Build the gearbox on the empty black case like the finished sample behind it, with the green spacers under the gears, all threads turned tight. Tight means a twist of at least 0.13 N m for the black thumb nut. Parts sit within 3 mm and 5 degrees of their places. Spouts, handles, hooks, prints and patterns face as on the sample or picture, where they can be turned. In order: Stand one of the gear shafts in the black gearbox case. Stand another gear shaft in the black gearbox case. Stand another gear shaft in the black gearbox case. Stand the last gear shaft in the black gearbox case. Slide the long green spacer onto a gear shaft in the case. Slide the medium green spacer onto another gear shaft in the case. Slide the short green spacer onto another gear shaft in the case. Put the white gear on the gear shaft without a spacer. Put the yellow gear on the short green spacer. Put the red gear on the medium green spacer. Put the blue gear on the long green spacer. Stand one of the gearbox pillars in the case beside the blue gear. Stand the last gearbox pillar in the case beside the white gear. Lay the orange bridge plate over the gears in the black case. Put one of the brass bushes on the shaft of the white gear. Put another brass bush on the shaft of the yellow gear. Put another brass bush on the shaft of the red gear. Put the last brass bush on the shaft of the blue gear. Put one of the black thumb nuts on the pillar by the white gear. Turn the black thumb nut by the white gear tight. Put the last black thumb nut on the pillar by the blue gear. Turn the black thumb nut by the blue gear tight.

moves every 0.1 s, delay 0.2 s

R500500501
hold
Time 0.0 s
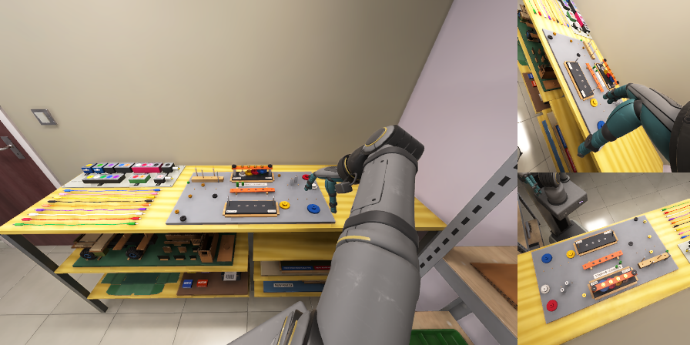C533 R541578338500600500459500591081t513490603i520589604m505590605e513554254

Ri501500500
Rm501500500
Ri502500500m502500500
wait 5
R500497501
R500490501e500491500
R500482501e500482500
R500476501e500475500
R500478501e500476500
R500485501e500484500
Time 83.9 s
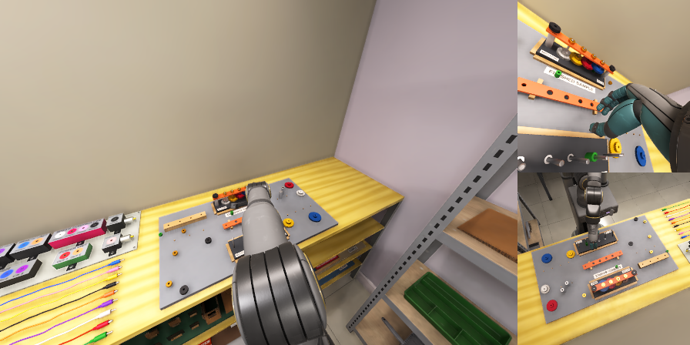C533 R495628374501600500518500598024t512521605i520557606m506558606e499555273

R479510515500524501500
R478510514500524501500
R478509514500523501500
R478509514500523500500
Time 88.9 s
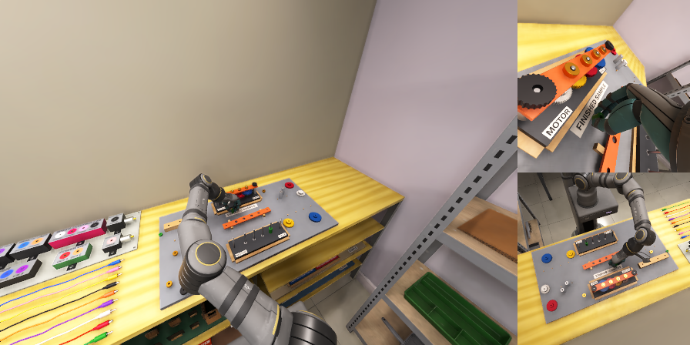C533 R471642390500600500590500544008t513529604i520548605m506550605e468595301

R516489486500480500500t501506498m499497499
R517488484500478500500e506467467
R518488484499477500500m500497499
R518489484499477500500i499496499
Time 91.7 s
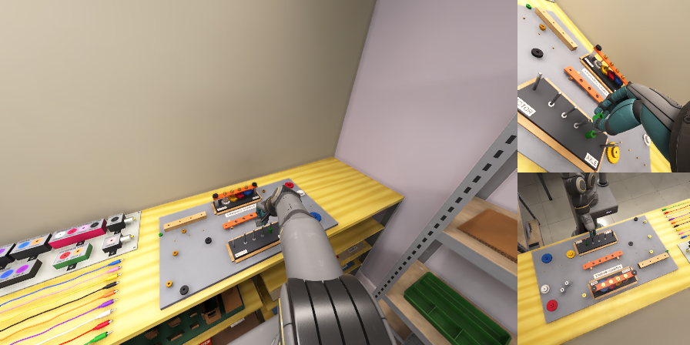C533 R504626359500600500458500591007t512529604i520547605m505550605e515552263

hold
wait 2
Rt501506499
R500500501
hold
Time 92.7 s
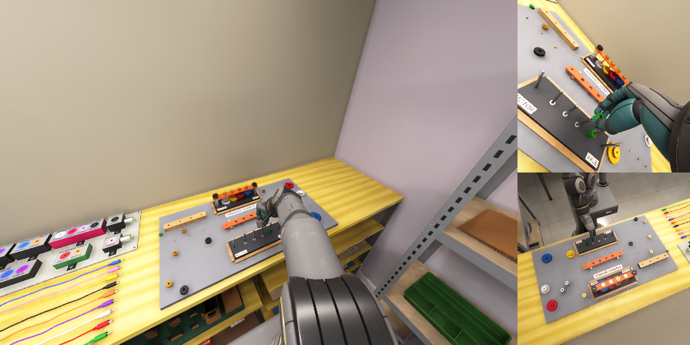C533 R504626359500600500457500590007t512529605i520547605m505550605e515552263

R499508501
R500507501
R500506501
R500504501
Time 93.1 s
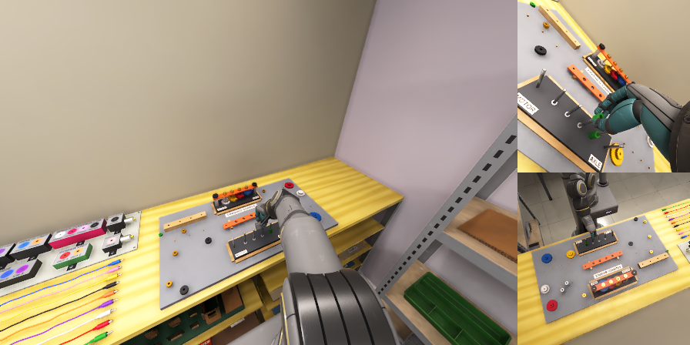C533 R503629359500600500457500590007t512529605i520547605m505550605e516552264

hold
hold
Rt502506498
hold
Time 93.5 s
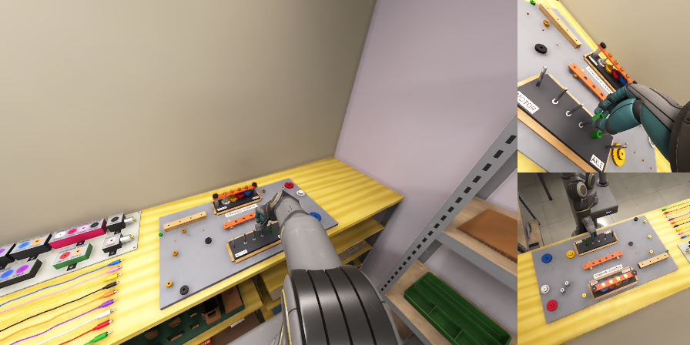C533 R503630359500600500457500590007t512529605i520547605m505550605e516551265

R501501501
R500507502
R500516503
R500526503
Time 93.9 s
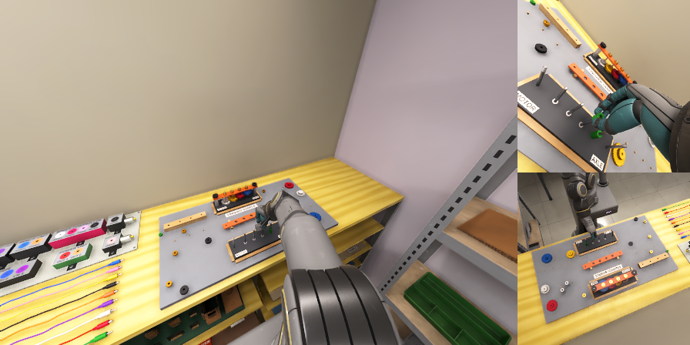C533 R503631359500600500457500590007t513529604i520547605m505550605e516551265

R500532503
R500530502
R500524501
R500514501
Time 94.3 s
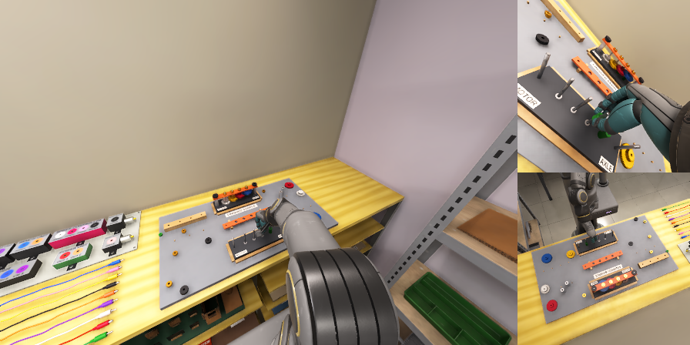C533 R503640359500600500457500590007t513529604i520547605m505549605e519551272

hold
hold
hold
Rt500505499i500498499m500499500
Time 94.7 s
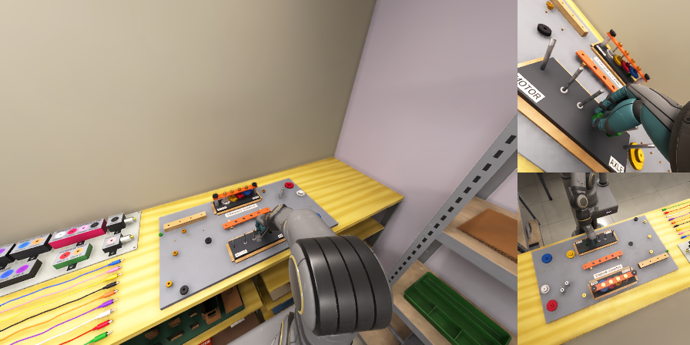C533 R503644360500600500457500590007t513529605i520547605m505549605e520551274

Rt500502500i500499500
Rt500499500i500501500m500501500
Rt500499500i500502500m500501500
Rt500498500i500502500m500502500
Rt500498500i500503500m500503500
Rt500494500i500507500m500506500
Ri500508500m500506500
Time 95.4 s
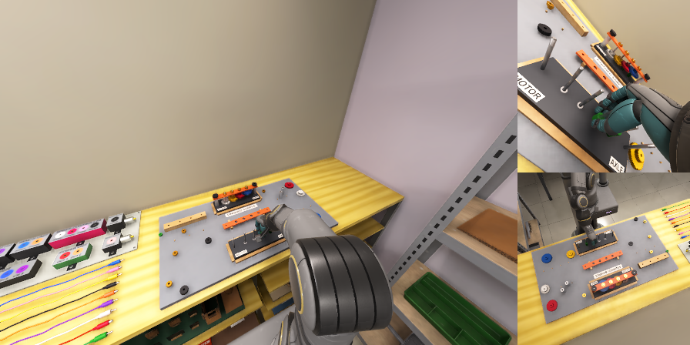C533 R503644360500600500457500590013t513526605i520550605m505552605e520551274

hold
hold
hold
hold
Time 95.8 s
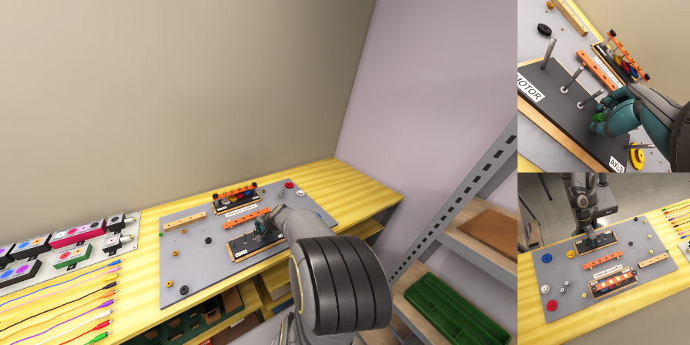C533 R503644360500600500457500590024t513521605i520557605m505557605e520551274

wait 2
R500498501
R500489501
R499478501
R498467500
R496462500
R494464500
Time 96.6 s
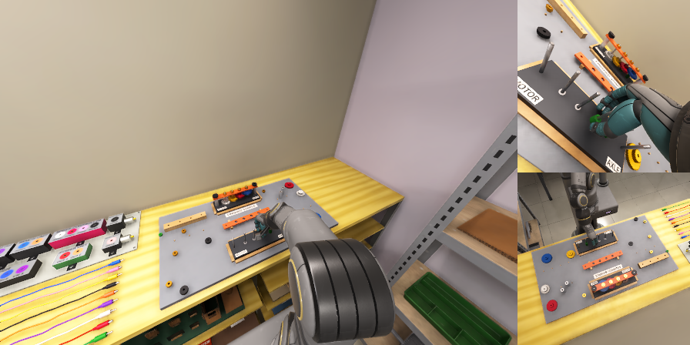C533 R503639360500600500457500590024t513521605i520558605m505557605e518551270

R490470501500499499500
R478481502500498500500
R464491502500497500500
R448498503500496500500
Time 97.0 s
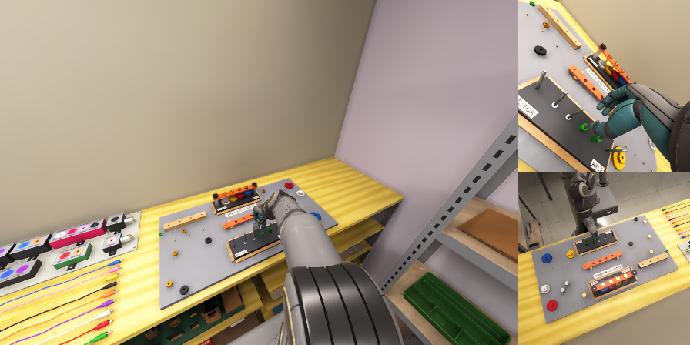C533 R500628360500600500456500590024t513521605i520558605m505557605e516551265

R438501503500495500500
R433505503500494500500
R432508503500494500500
R432510503500494501500
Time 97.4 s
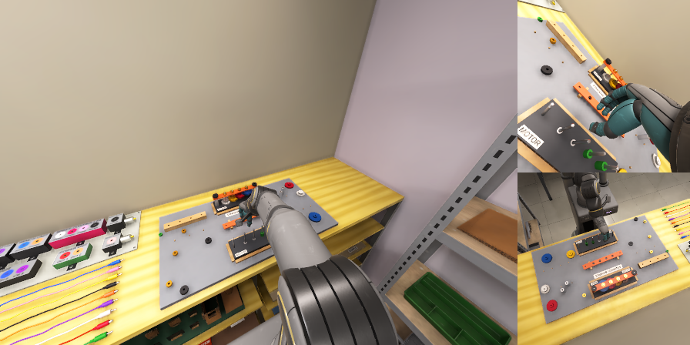C533 R483627361501600500452501588024t513521605i520558605m505557605e516551270

R432510503500494502500
R431511503500494502500
R431511503500494501500
R432512503501495501500e484519551
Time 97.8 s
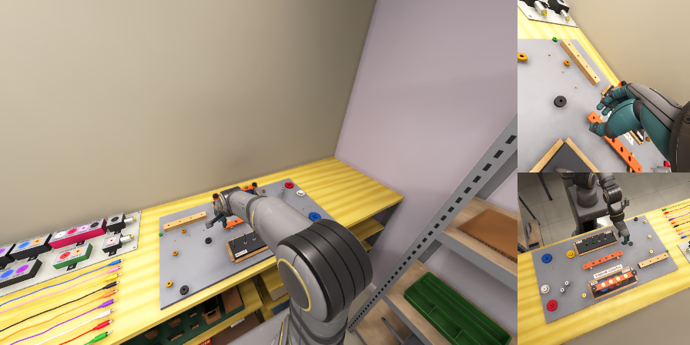C533 R459630361501600499446501584024t513521605i520558605m505557605e519553286

R433513503501495500500
R433513503501495500500
R433512503500495500500
R433512503500495500500
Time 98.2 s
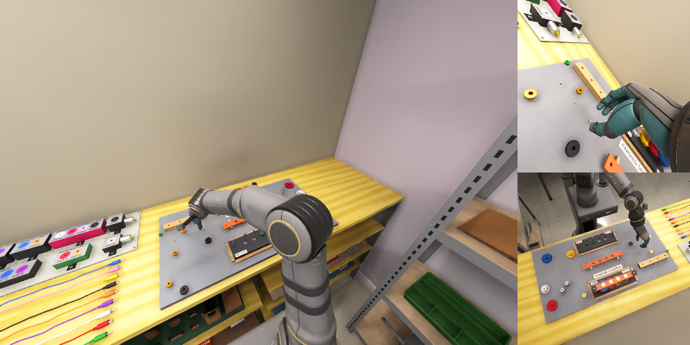C533 R433634362501600500439501580024t513521605i520558605m505557605e511560303

R435512503500494501500
R441511503501495501500
R450510502501495501500
R464509502
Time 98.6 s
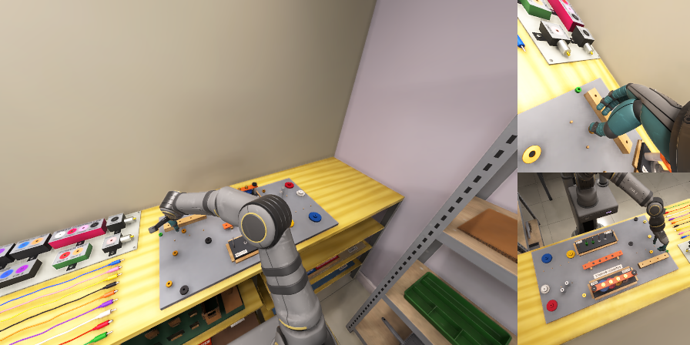C533 R410638363500600499434501575024t513521605i520558605m505557605e497571312

R476508502
R488505502501499500500
hold
R500500501
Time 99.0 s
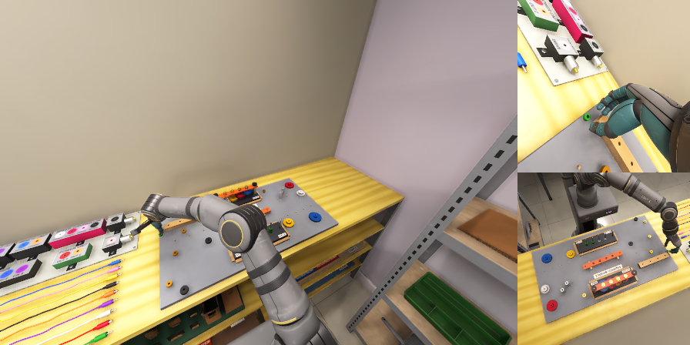C533 R400641364500600500432501574024t513521605i520558605m505557605e489579314

hold
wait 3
R501498500
hold
hold
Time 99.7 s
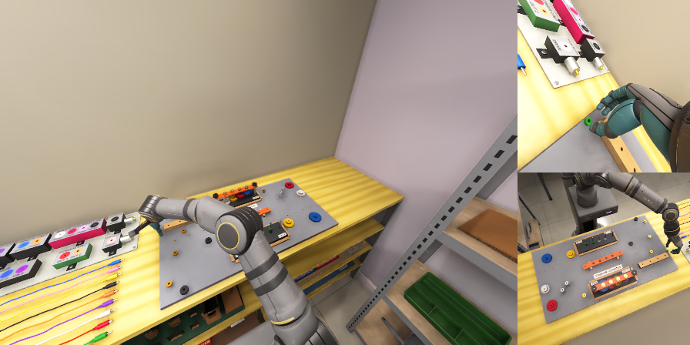C533 R399642364500600500432500573024t513521605i520558605m505557605e489579314

hold
R502507500
R502515500
R502521500499500500500
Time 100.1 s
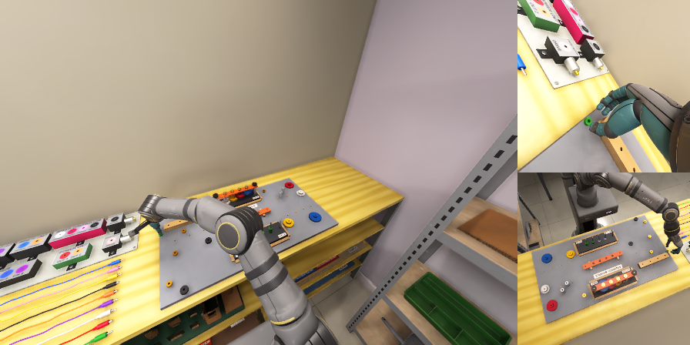C533 R399642364500600500432500573024t513521605i520558605m505557605e489579314

R501520500
R501514500
hold
hold
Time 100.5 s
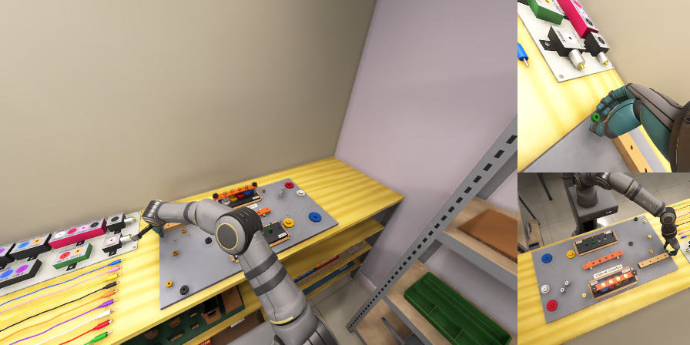C533 R399648364501600500432501573024t513521605i520558605m505557605e488581315

hold
Rt500504500i500497500m500498501
Rt500506500i500495500m500496501
Ri500495500m500496500
Rt500506500i500495500m500494500
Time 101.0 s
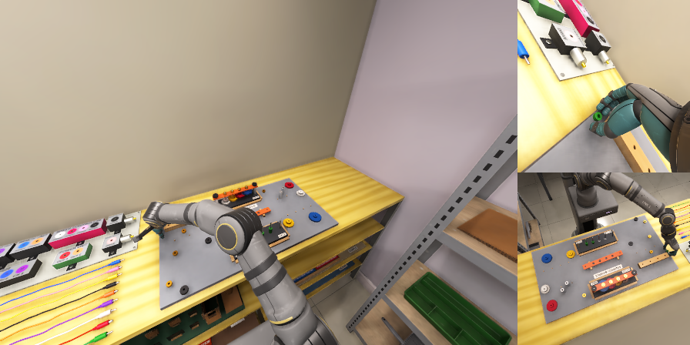C533 R399649364500600500432501573018t513524605i520554605m505555606e488581315

Rt500506500i500495500m500494500
Rt500506500i500495500m500495500
Rt500507499i500495500m500494500
Rt500503499i500497500m500494500
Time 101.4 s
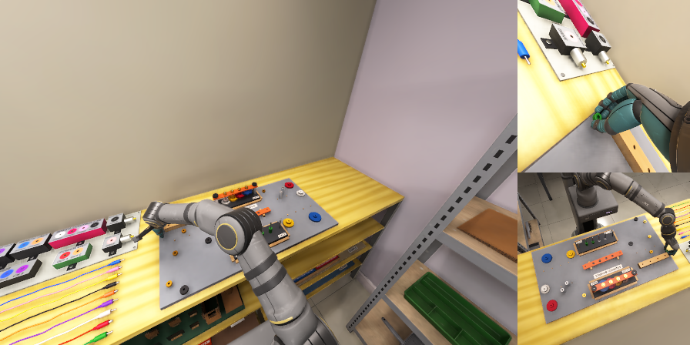C533 R399648364500600499432501573010t512527605i520550606m505549606e488581315

Rt501507498i499498499m500498499
Rt501511496i499497498m500498497
R501500500t501511497i499496498m500499498
R501492501i499495498m500498499
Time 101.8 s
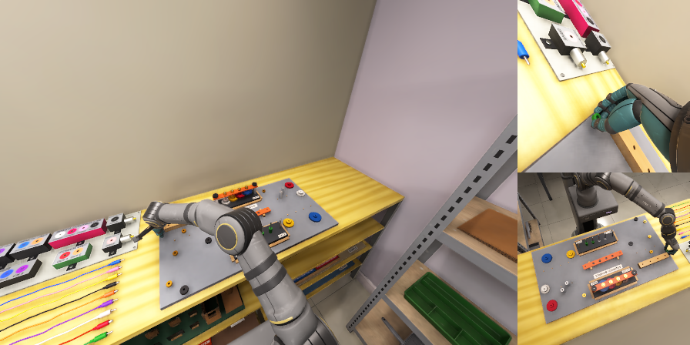C533 R399649364500600500432501573006t512529605i520549606m505547605e488581315

R503482501
R509474500t502506499m500499500
R517473499500501501500i499495499
R527479498500503500500i499494499
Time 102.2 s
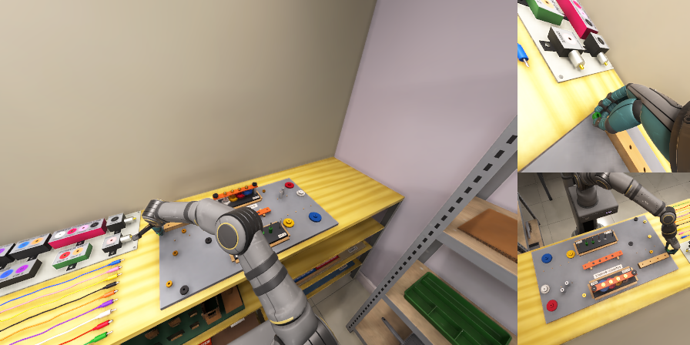C533 R401643364500600500432500573005t511531605i521550606m505546605e489579314

R534485498500504500500i499493498e527475493
R545488497500504500500m500501500
R554489497500505500500
R561488495500505500500
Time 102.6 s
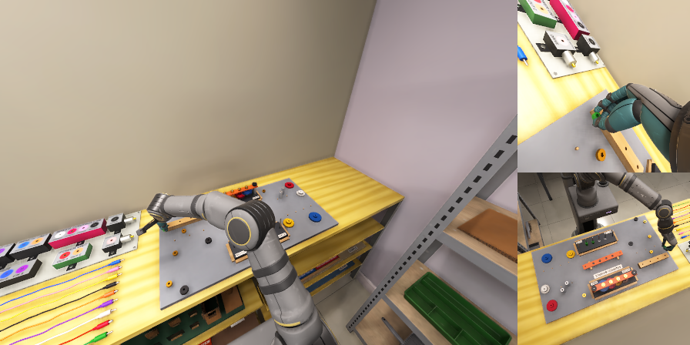C533 R411638363500600500435500576005t512530605i521549606m505546605e498570311

R564488495500506499500t503507498m500499500
R565488495499506499500t504508498i498494498m500498500
R565488495499506499500
R565488495499506500500
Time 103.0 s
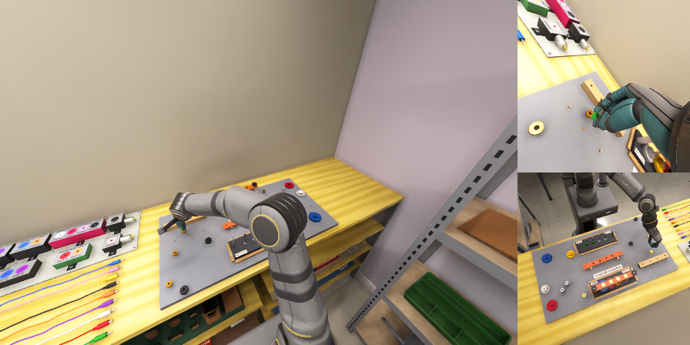C533 R432634361500600500440499580005t512530605i521549606m505546605e511559301

R565488495499506500500m500499499
R565488496499506499500
R565489496499506499500
R564489496500505499500
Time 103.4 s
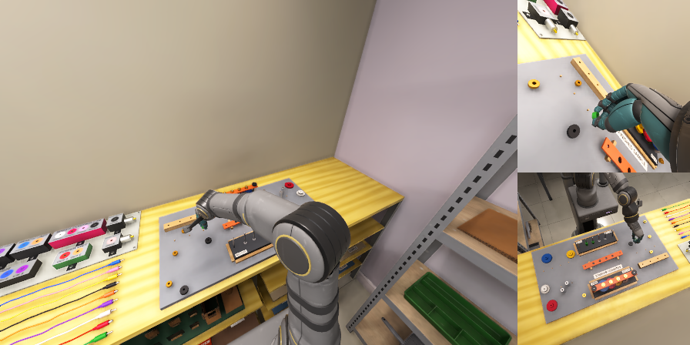C533 R457630359500600500447500585005t513530605i521550606m505545604e518552284

R563489496500505500500
R563490495500505500500
R562493495500506500500
R555496496500505500500
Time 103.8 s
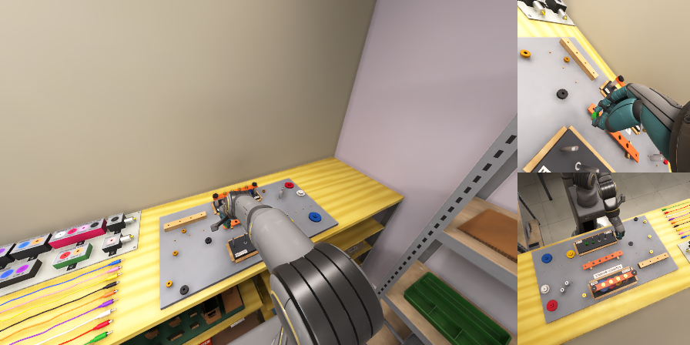C533 R479626357500600500452500588005t513530605i521550606m505545604e515552266

R546499497500504500500
R533503498500503500500
R522507499
R511506500499501499500
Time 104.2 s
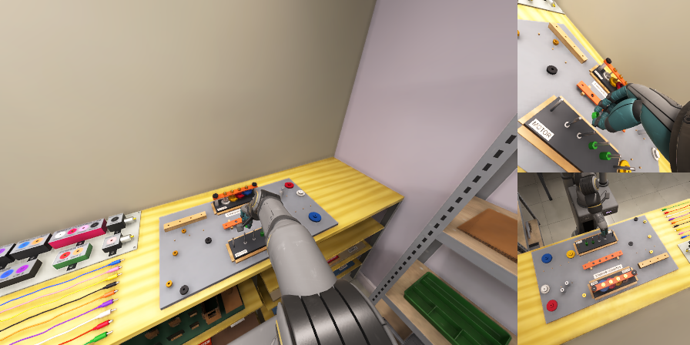C533 R494626355499600500456499590005t513530605i521550606m505545604e515552260

hold
hold
hold
hold
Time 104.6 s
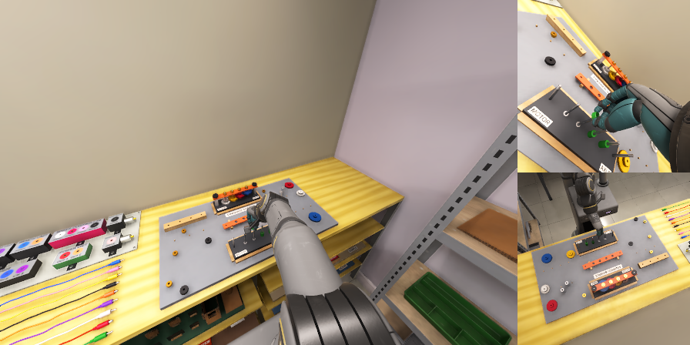C533 R496628355500600499457501590005t513530605i521550606m505545604e515552260

hold
hold
R499501502
hold
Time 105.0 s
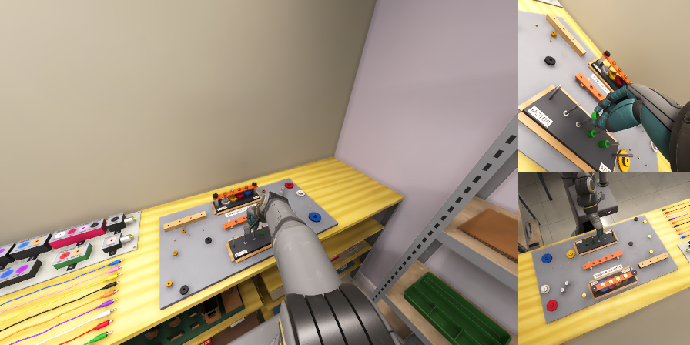C533 R495628355500600499457501590005t513530605i521550606m505545604e515552260

hold
hold
hold
R502502501
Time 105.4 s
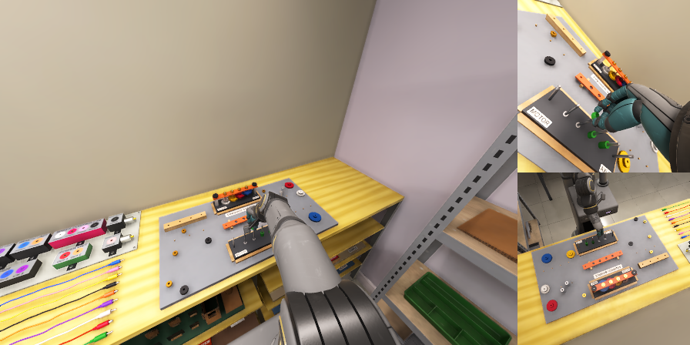C533 R495628355500600500457501590005t513530605i521550606m505545604e515552261

R504505501
R503508501
R502508501
R501506501
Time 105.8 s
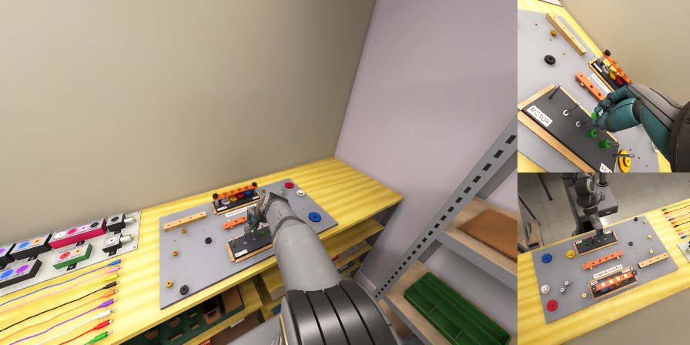C533 R496630355500600499457501590004t513531605i521550606m505545604e516552261

Rt500506498m500499500
hold
hold
R500490501
R500480501
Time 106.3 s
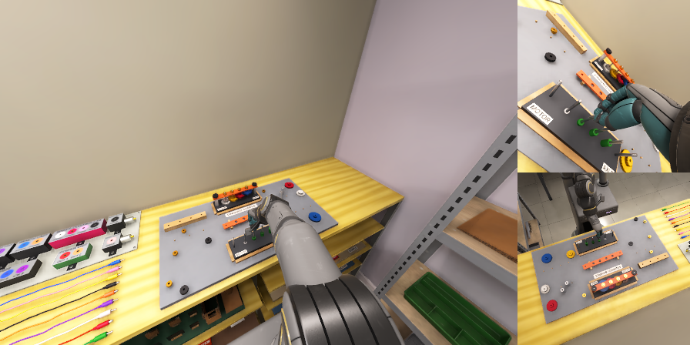C533 R496630356500600500457500590000t514537603i520545604m505544604e516552262

R500472501501500500500
R500472501
R500481501i500499500
R500490501
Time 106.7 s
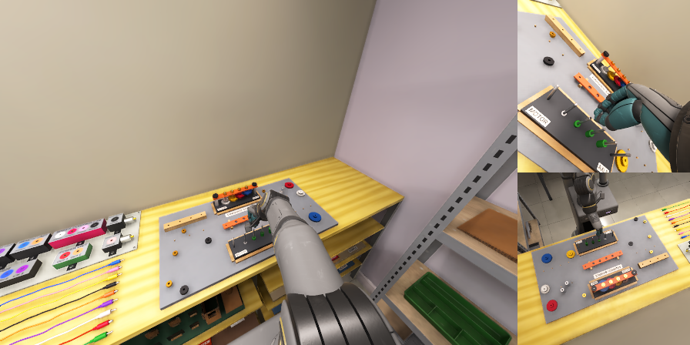C533 R496623356500600500457500590000t513537603i520545604m505544604e515553259

hold
hold
Rt500499500i500499500m500500501
R500502500
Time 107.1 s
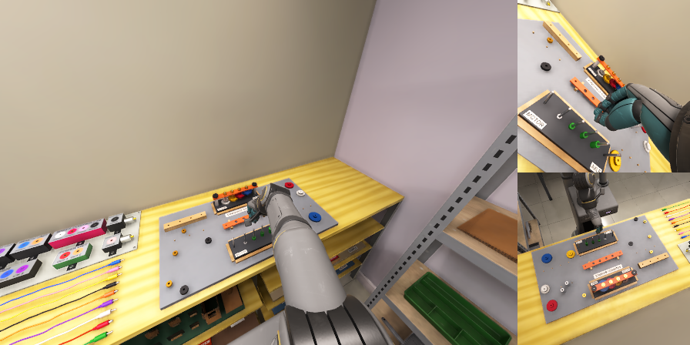C533 R496620356500600500457500590000t513537603i520545605m505544604e515553258

R499509499
R497517498t500503499m500499499
R497520498t500504499i499498499
R498519499m500499499
R499515500t500501500i499500500m500501500
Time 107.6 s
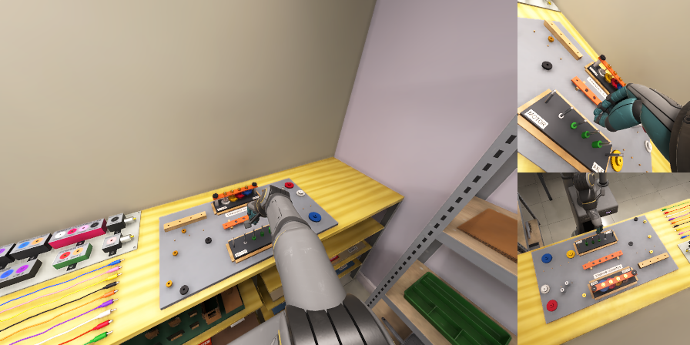C533 R495624355500600500457500590000t513536603i520545605m505544604e515553259

R500512501
R500510501
R500508501i500499500
Rm500499500
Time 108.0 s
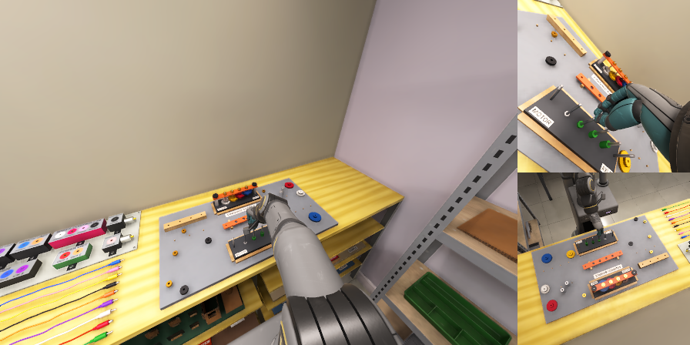C533 R495629355500600500457500590000t513537603i519545605m505545604e516552261

hold
Rt500503499i500497499m500498500
R500501501t500502499i500498499
Rt500503499i500498499
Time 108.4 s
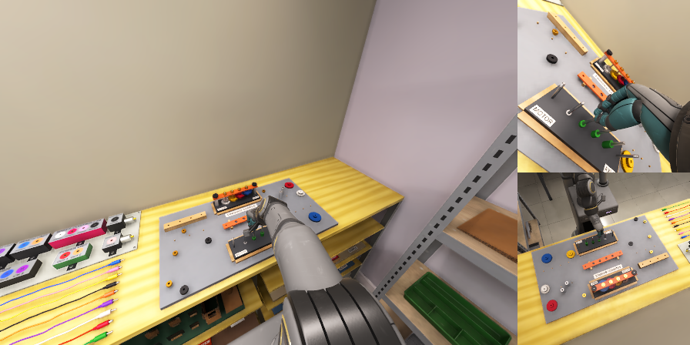C533 R495630355500600500457500590000t513537603i520544605m505544604e516552261

R500500501t501503499m500499499
R500492501499500500500
R500482501i499498499e493502492
R501475501t500501500i500499500
R501474500
R500482500t500503499i500498499m500499500
